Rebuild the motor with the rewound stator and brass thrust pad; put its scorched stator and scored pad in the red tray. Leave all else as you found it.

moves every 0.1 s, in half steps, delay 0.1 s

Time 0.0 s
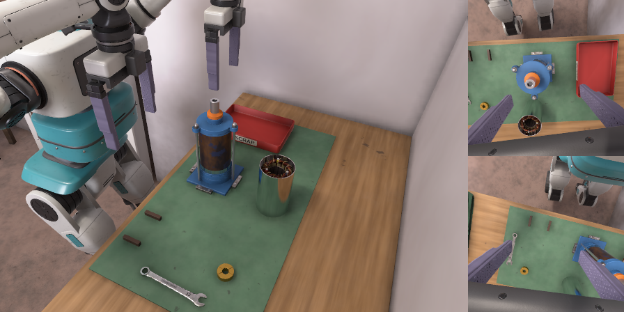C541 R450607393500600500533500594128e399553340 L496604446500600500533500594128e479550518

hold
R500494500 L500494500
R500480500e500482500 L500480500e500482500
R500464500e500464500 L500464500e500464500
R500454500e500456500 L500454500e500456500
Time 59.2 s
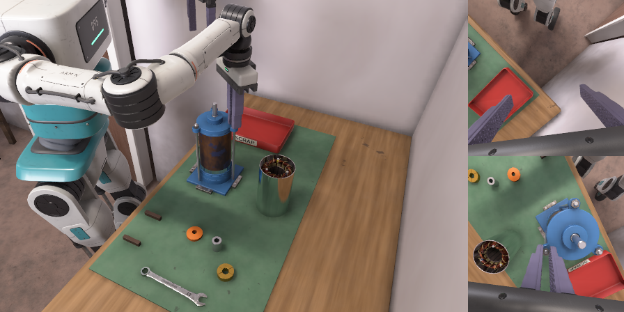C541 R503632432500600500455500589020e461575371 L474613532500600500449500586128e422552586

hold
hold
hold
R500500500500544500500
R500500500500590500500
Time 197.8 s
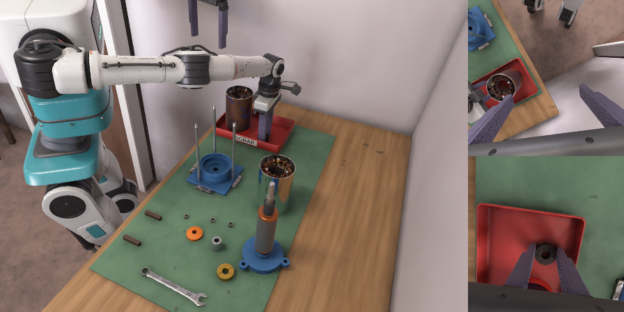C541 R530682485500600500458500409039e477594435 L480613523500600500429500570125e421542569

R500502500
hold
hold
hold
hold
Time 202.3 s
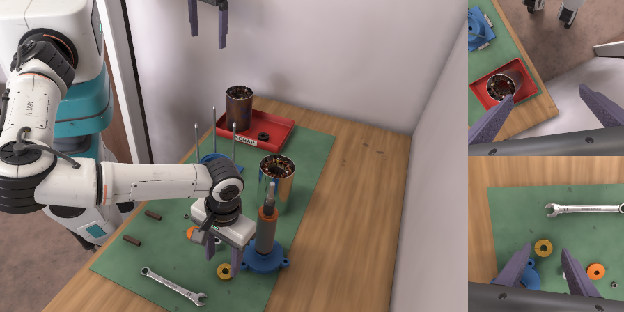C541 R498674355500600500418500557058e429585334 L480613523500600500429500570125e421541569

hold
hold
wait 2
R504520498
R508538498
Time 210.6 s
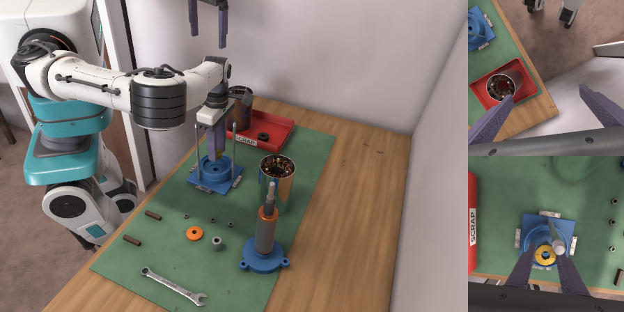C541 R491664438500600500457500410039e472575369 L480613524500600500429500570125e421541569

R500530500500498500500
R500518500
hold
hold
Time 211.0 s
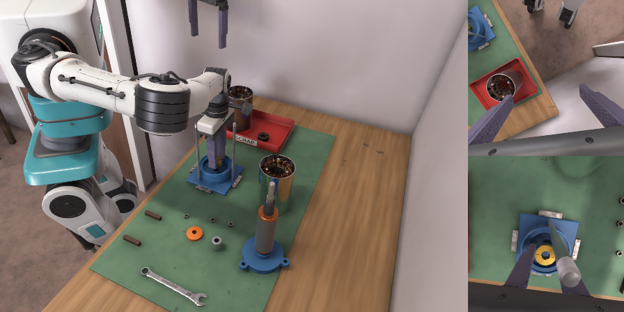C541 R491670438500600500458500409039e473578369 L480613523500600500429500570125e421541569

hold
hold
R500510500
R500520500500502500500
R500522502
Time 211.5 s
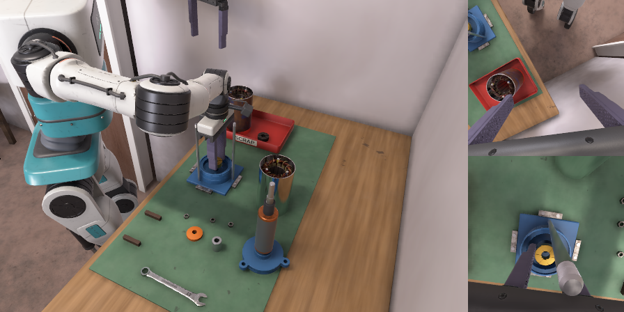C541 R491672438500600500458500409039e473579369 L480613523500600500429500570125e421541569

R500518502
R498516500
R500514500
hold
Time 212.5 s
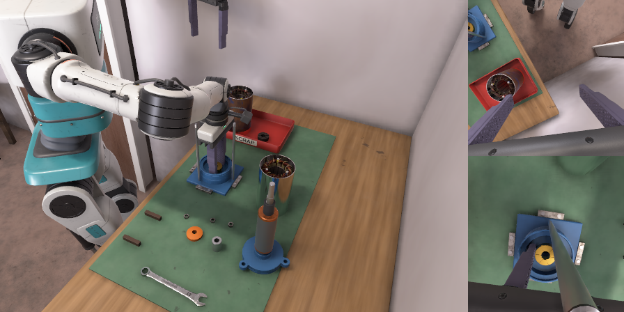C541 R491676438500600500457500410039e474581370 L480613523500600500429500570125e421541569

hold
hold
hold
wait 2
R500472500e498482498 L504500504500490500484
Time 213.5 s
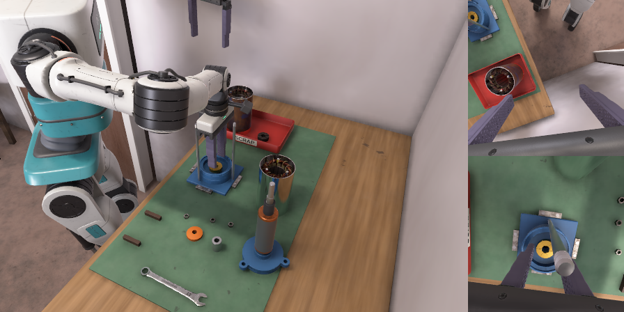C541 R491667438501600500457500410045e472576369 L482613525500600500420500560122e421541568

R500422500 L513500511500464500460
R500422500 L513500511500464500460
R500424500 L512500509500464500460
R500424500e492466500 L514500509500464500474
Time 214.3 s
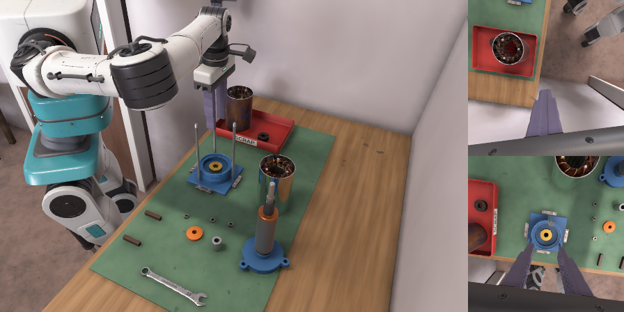C541 R491632438501600500458500409045e468563366 L487613529500600500401500511000e422540566

R505476528500470500539 L502500500500408500500
R507490532498466500500 L502500500502394500500
R508492534500464500521 L500500500500390500500e498492494
R508492534500464500500 L500500500500390500500e498500502
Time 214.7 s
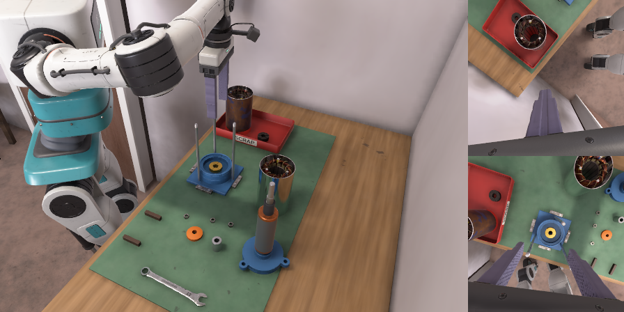C541 R492625443500600500477500403084e470560372 L488613530500600500413500451000e422537563

R507492532500464498512 L500500502500390500500
R510494534500464496500 L500500500500390500500e500502502
R509494532502464494508 L500500500500390500500e500506504
R509492532502466490500 L500502502500390500500e500504502
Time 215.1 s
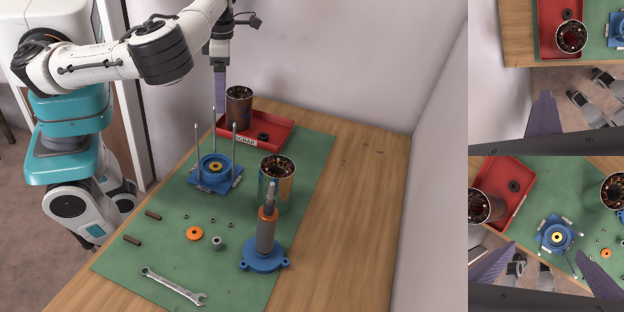C541 R494623451501600500505499400114e474559379 L488613530500600500478500402000e421536563

R511492532503468484500 L500498500500392500500
R511492532505470482500 L498498498500392500500e500498498
R511492530507470482500 L500500498502390500500e502504504
R513492529509470480500 L500502500500390502500
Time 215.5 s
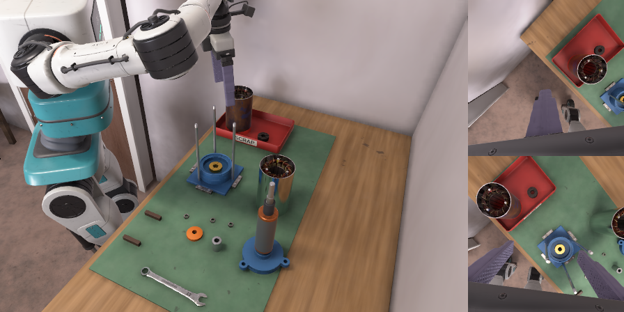C541 R496622458511599503530500405122e474558382 L488613530500600500557499418000e421536563

R513494529509472478503 L500502500500398500500e502504502
R509492530511474479500 L500500500500436500500
R509490530513474479500 L500500502500478500500
R511492530513472481500 L500498500500496500500
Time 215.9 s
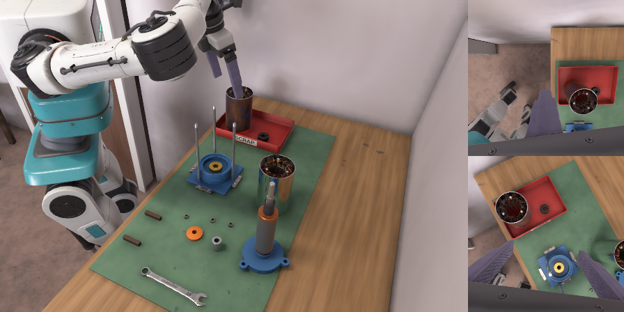C541 R499620465525596514550500413122e474559380 L488613530500600500596500473000e421537564

R509492532513472481500e493504478
R507490532515472481500 L500500500
R507490532517472483500
R507492532517474485500
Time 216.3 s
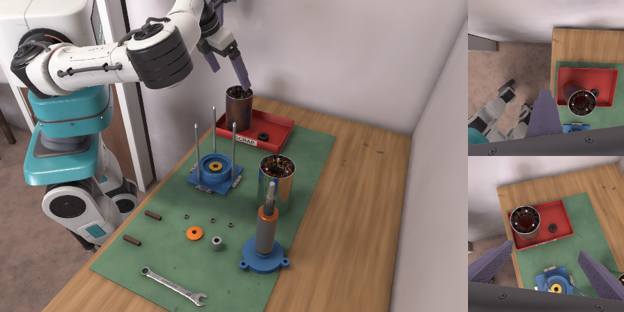C541 R501618471534589530567499426125e473560376 L488613530500600500597500475000e421537563

R505492532517474485500
R505490532519472485500
R505488532519472485500
R505488532521472487500
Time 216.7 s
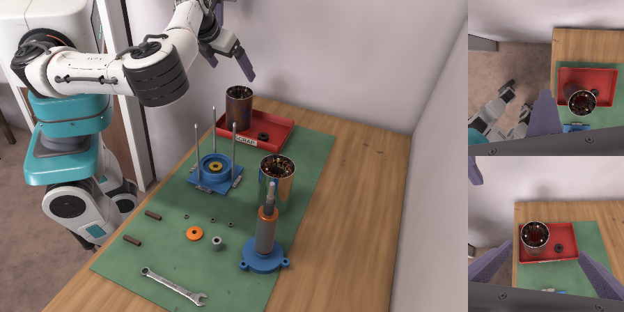C541 R502616479535580549581500442125e471566371 L488613530500600500597500475000e421537563

R503490532522472489500
R503490532522472491500
R501488532522474491500
R501490528520476493500
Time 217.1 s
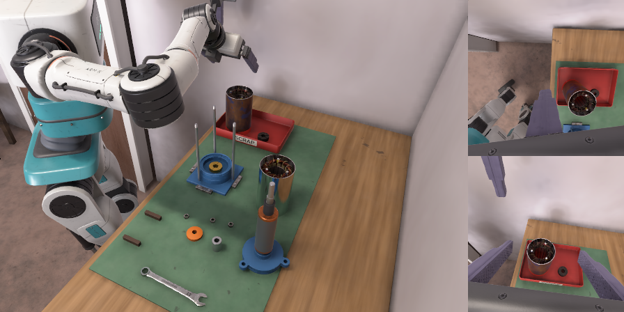C541 R503613486529567568592500461125e470572366 L488613530500600500597500475000e421537563

R501492522516480495500
R501496512510488498500
hold
hold
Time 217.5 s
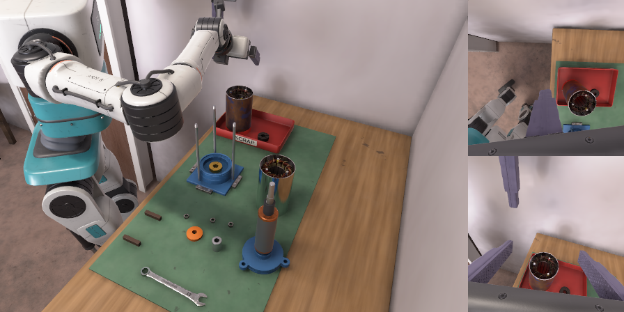C541 R503612490521558579597500475125e470577365 L488613530500600500597500475000e421537563

hold
hold
B500500495
B500500486
B500500476
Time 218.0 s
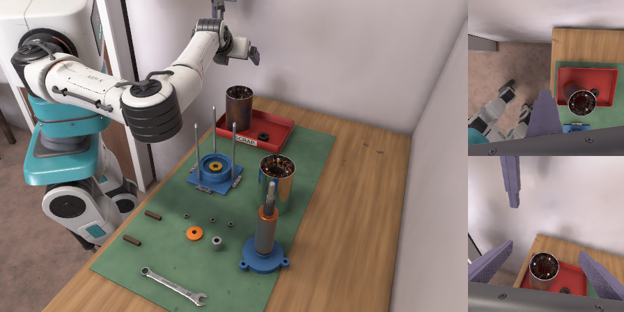C541 R503612490521558579597500474125e469577364 L488613529500600500597500474000e422537563

L502500498 B500500466
B500500457
R500500498 L500500498 B500500449
B500500442
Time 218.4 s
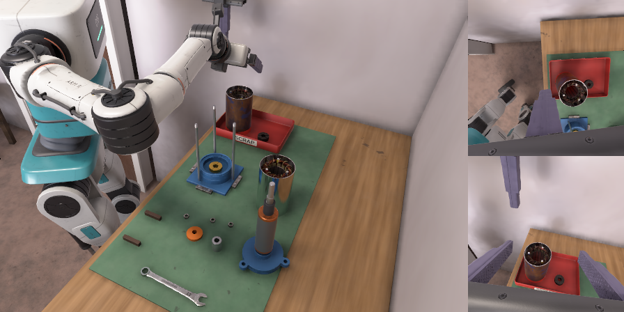C541 R505612477529558577594500465125e459577355 L495613518500600500594500465000e432537558

R500500498 L500500498 B500500436
R500500498500502500500 B500500431
B500500426
B500500423
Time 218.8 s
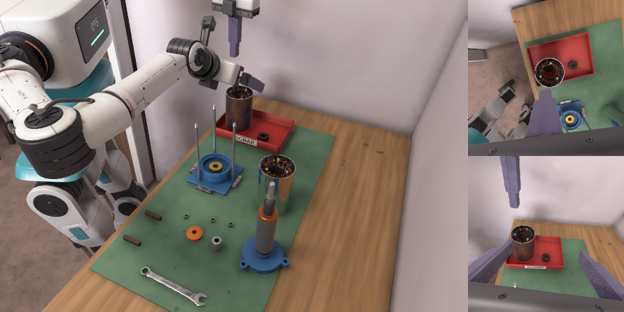C541 R506612452543558569585500447125e437577341 L503613494500600500585500447000e449537546

B500500422
B500500422
B500500422
B500500424
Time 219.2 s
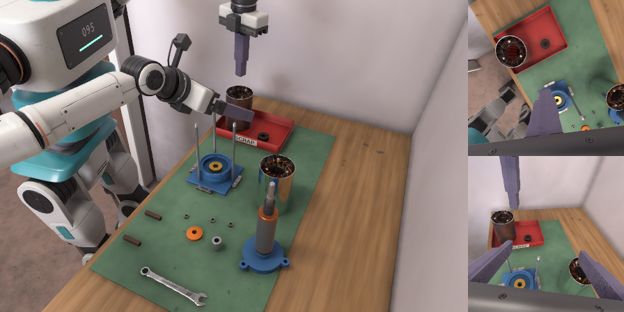C541 R499612421559558557569500428125e406577331 L507613463500600500570500429000e467537526

B500500428
B500500432
B500500438
B500500445
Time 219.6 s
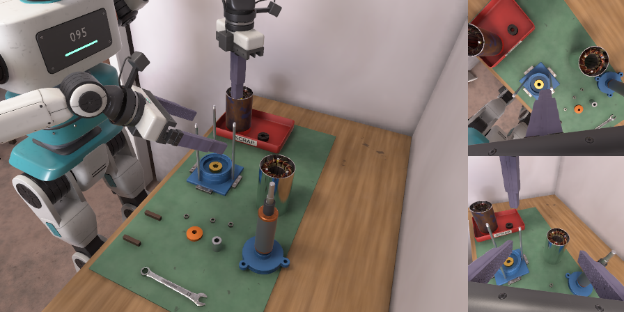C541 R487612395570557542551500414125e376577328 L504613434500600500552500415000e479537504

B500500452
B500500460
R502500502 B500500470
B500500480
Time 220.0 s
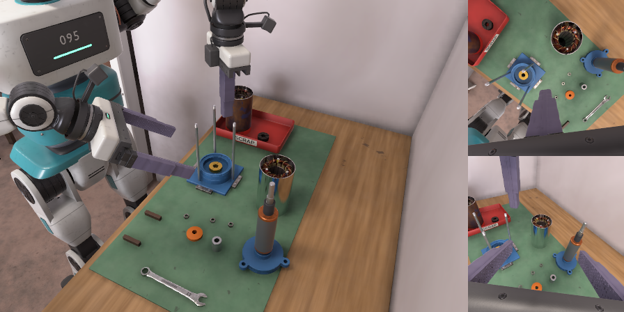C541 R476612379576557531538500407125e355577329 L498613415500600500539500408000e484537488

L502500502 B500500489
R502500502500498500500 L502500504
hold
hold
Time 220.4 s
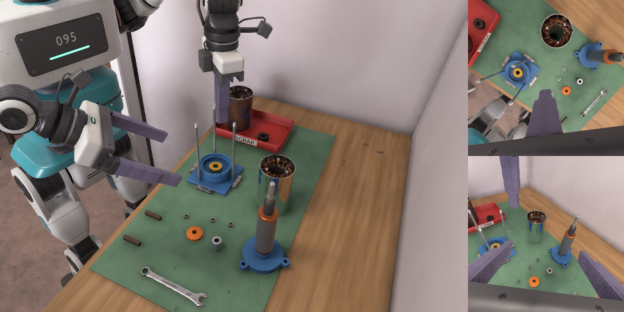C541 R472612375577557528535500406125e350577330 L496613410500600500535500406000e485537484

hold
hold
R521520513 L518512499
R543542528 L540528498
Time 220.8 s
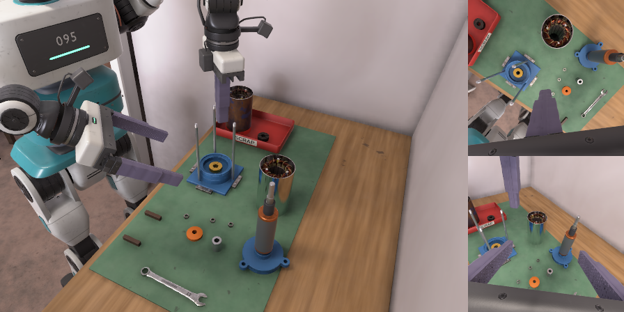C541 R473612376577557529535500406125e351577330 L496613410500600500535500406000e485537484

R560558537 L560546497
R568564541 L572558499e532554491
R568568545 L576564499e532560489
R570568547 L578566498
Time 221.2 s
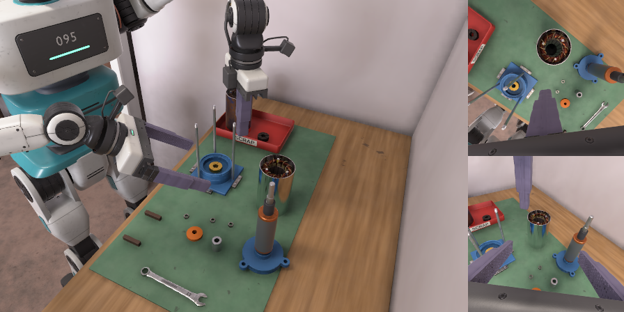C541 R486625384576558529535500406125e365582332 L510624410499600500535500406000e490545482

R570568545 L578566497500502498500
R570570543500502498500e576544535 L574564495
R570570543e576546543 L562552497
R568566545e570544547 L548538498
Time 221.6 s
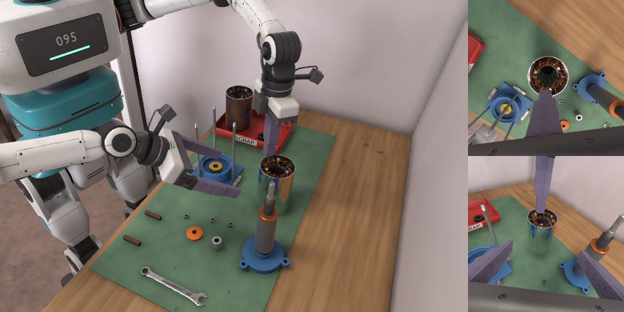C541 R502640395577557529535500406125e383590338 L527638409499600500534501406000e494557477

R560558539 L526520499
R547546530 L508506500
R527526515
hold
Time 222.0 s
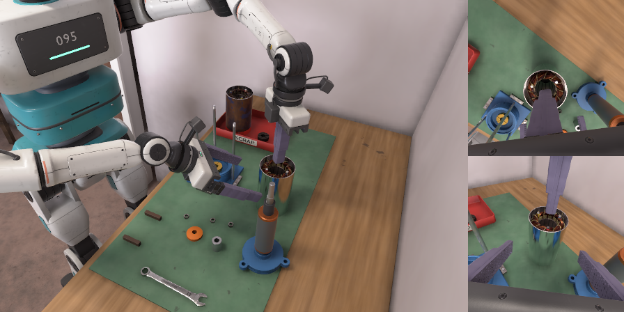C541 R514652403577557529535500406125e396599348 L532642409500600500534500406000e495562474

L500500500
hold
R502502502 L500502500
R512510505 L500514500
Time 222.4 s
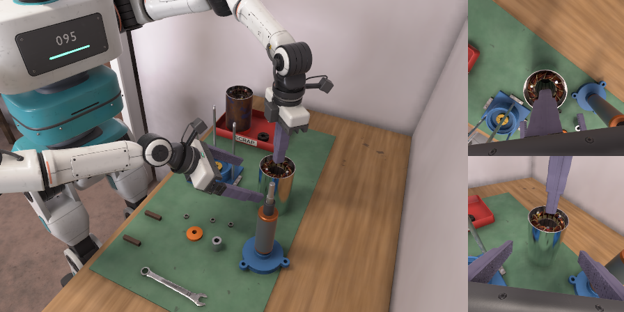C541 R514652403577557528534500406125e397599349 L532642409500600500534500406000e495562474

R525518511 L500528502500502500500
R531524515 L500540502
R533524515 L500544502500502500500
R533522511 L500546500e508534504
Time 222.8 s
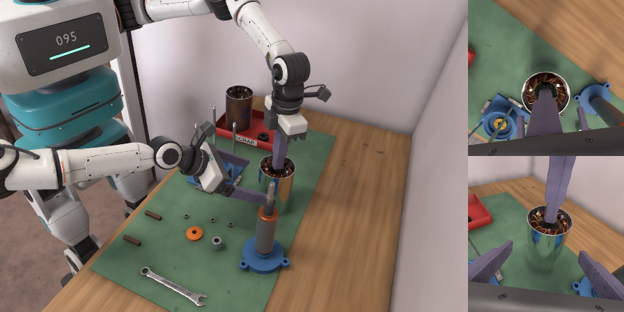C541 R520656405577557528535500406125e401601353 L532648410500600500533500406000e495565474

R531522511 L500548500
R529524511 L500550502
R529522511 L500550500
R530520509 L500550498
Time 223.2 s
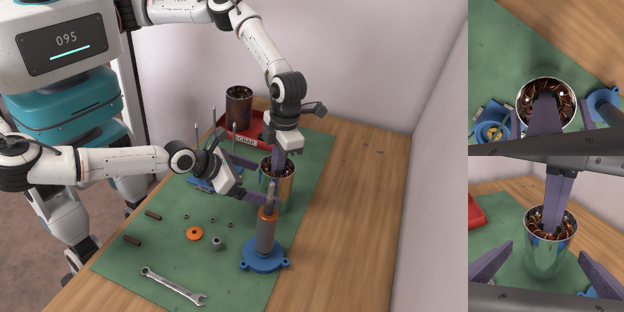C541 R526662408577557528535500406125e406603360 L532659410500600500533500406000e497571474

R530520509500502500460 L500548498
R528520509500502500460 L500546500
R524520509500500500460 L500540500498500500514
R514512505 L500524500
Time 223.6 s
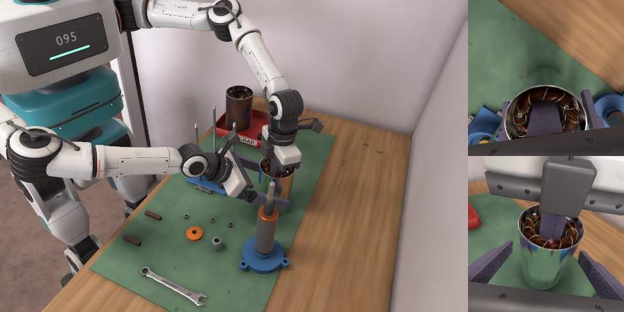C541 R533666410577557528534500406125e411606368 L531670410500600500533500406000e497577472

L502508500500500500500
R500498500500500500472
hold
hold
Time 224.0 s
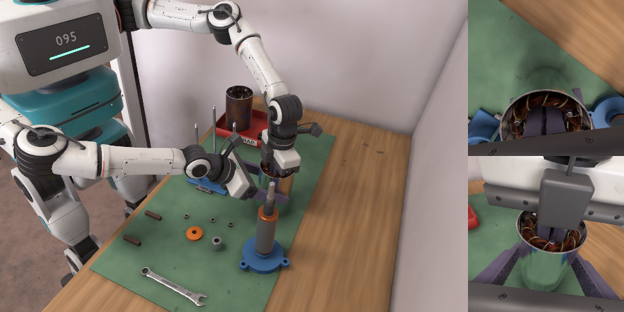C541 R534667411577557528534500406091e413607371 L532672410500600500533500406003e497579471

hold
L500500500
hold
hold
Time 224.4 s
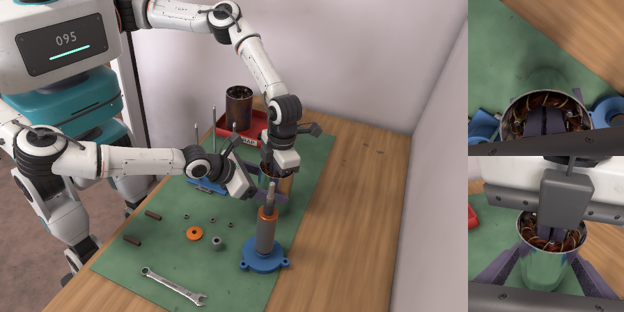C541 R534667410577557528534500406091e413607371 L531672410500600500533500406003e497579471

hold
hold
hold
hold
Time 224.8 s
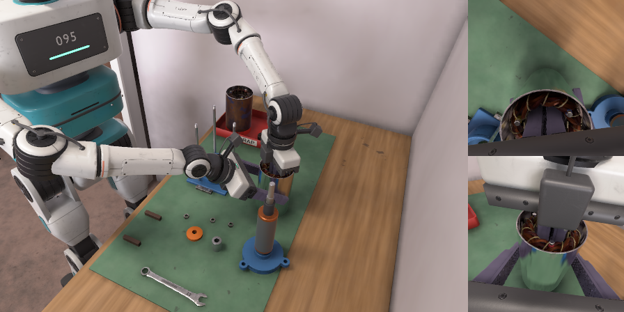C541 R534667410577557528534500406091e413607371 L531672410500600500533500406003e497579471

hold
hold
hold
hold
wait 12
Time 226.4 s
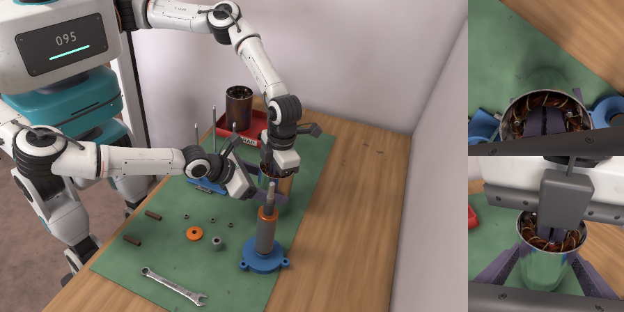C541 R533667410577557528534500406091e413607371 L531672409500600500533500406003e497579471

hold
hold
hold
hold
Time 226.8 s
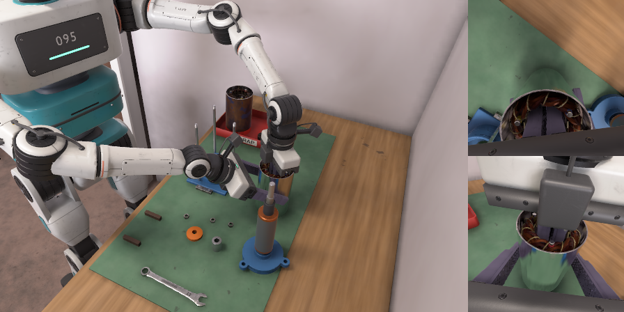C541 R533667410577557528534500406091e413607371 L531672409500600500533500406003e497579471

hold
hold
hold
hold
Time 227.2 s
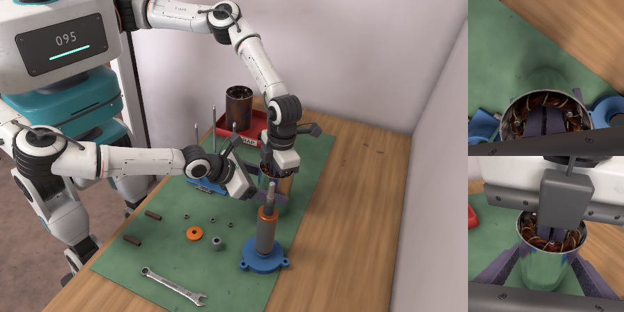C541 R534667410577557528534500406091e413607371 L531672409500600500533500406003e497579471

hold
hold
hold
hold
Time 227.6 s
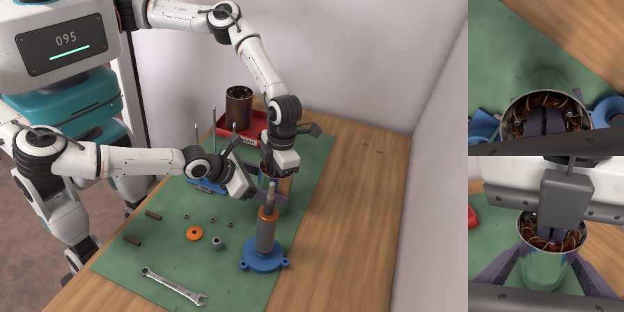C541 R534667410577557528534500406091e413607371 L531672409500600500533500406003e497579471

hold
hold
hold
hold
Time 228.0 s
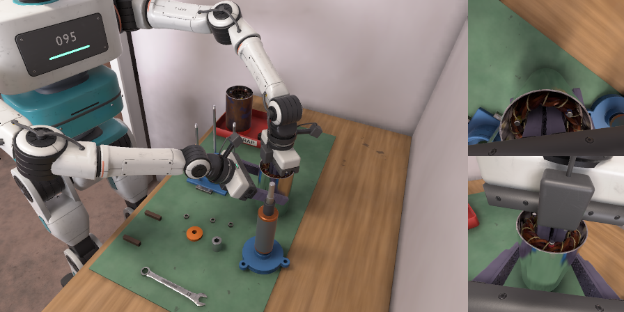C541 R534667410577557528534500406091e413607371 L531672409500600500533500406003e497579471

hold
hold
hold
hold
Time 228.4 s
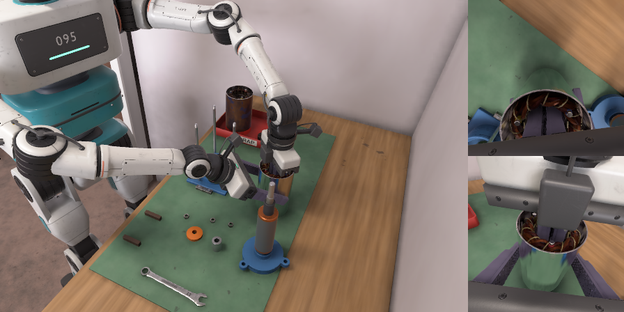C541 R534667410577557528534500406091e413607371 L531672409500600500533500406003e497579471

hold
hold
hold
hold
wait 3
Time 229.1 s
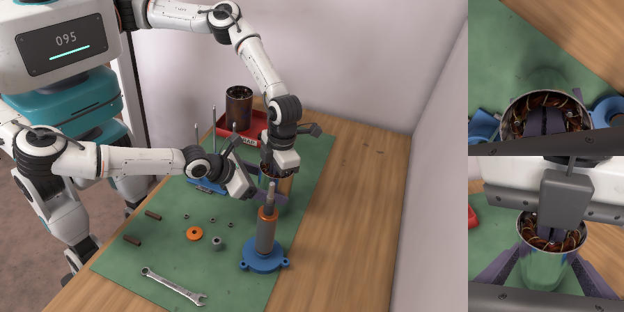C541 R534667410577557528534500406091e413607371 L531672409500600500533500406003e497579471

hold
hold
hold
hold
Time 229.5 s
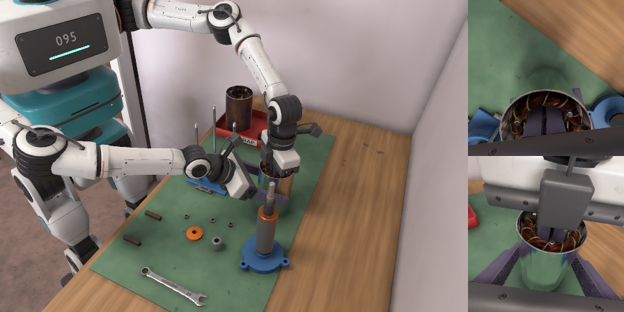C541 R534667410577557528534500406091e413607371 L531672409500600500533500406003e497579471

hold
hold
R502494502 L502492502
R502488502 L502486502
R502480502 L500478502
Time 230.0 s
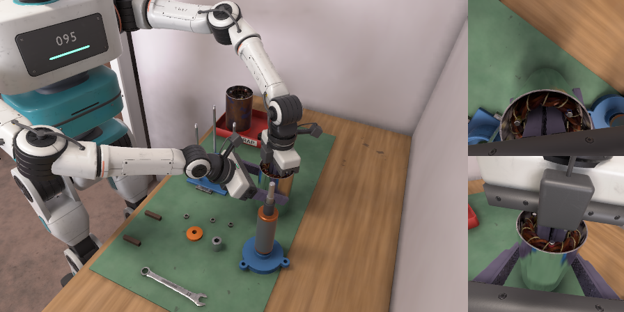C541 R534667410577557528534500406091e413606371 L531672409500600500533500406003e497579471

R500472502 L500470502
R500464500 L500460500
R500454498 L500452498
R498454496 L498452498
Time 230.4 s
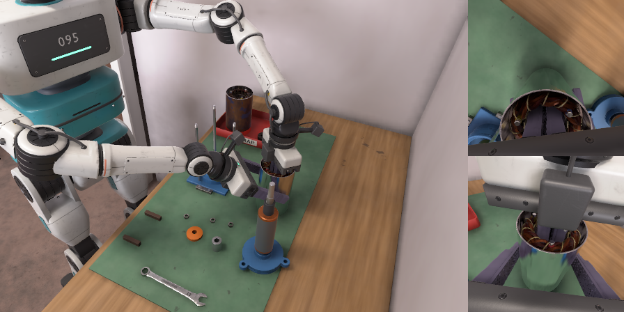C541 R534666411576558528534501406091e413605370 L532671410499600500533501406003e497578472

R496454498 L498458500
R496464498e497476486 L498468500
hold
hold
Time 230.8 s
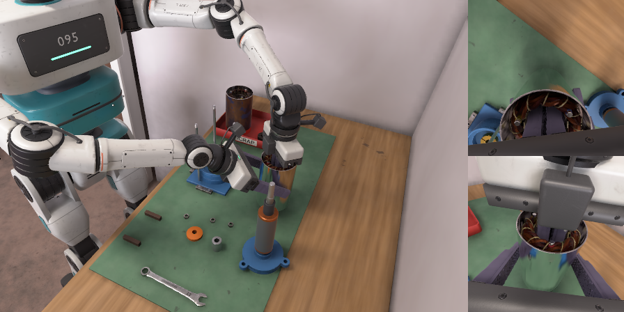C541 R534660410576558528534500406091e413601368 L532665409499600500533500406003e497575473

hold
hold
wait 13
R492464502 L494468504
R486446507500498496500 L488450509500498498500
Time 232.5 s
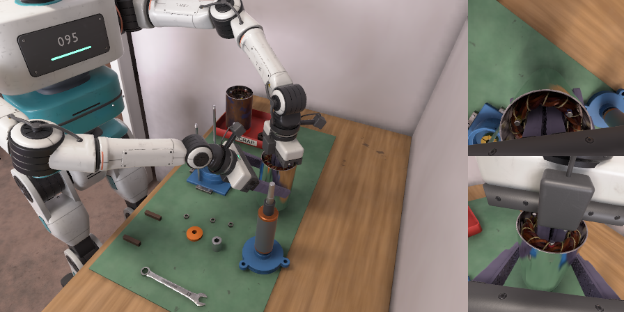C541 R534660410576558528534501406091e413601368 L532665410499600500533500406003e497575473

R480426511 L485430513
R477418513500496496500 L481422515500496498500
R477410513 L481418515
R477410513500496496500 L479418515500496498500
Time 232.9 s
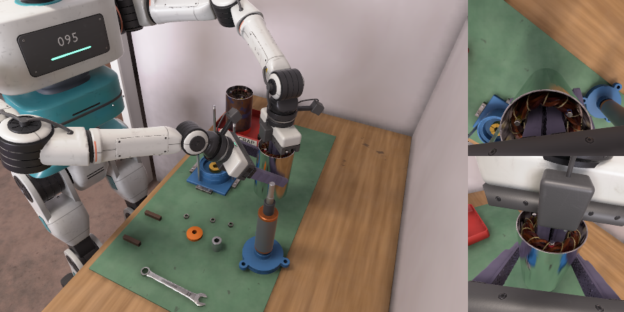C541 R531650412576558529536500407091e412595364 L529655412499600500534500406003e498568478

R477410513500496496500 L479416517
R475408515502496496500 L479416517502496498500
R475408513502496496500 L479418515502496498500e487452521
R477410513500496496500 L479418515500496498500
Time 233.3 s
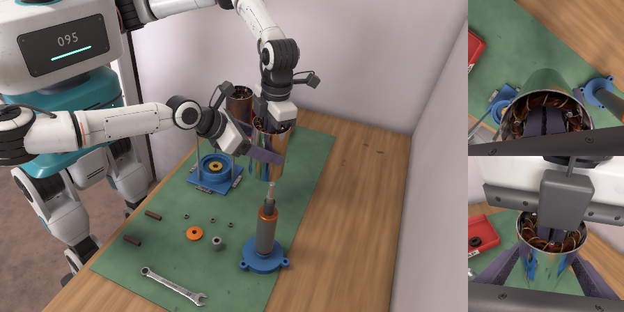C541 R527635416575559531538500408091e409587360 L525640415499600500537500407003e497559484

R477410515500496496500 L479418517500496498500
R475410515500496496500 L479418517
R475408513502496496500e490458490 L477418517502496498500
R471410515502496496500e488460491 L475420517502496498500
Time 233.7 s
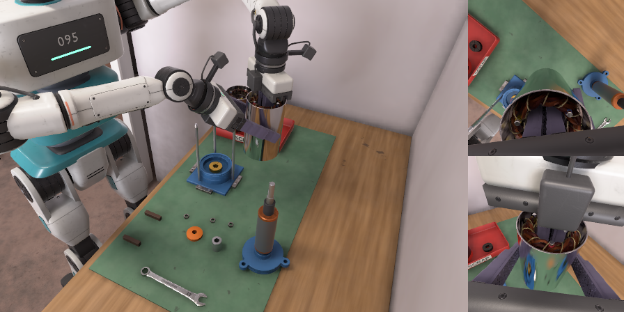C541 R523620419574559533541500409091e408579357 L520625418499600499539500408003e495551489

R463420522500494496500e486460491 L465430524500494498500
R451434530500492496500e481466487 L455442532500492498500
R442452539502490496500e479476483 L446460540502490498500
R438468541502490496500e479482483 L440476543502490498500
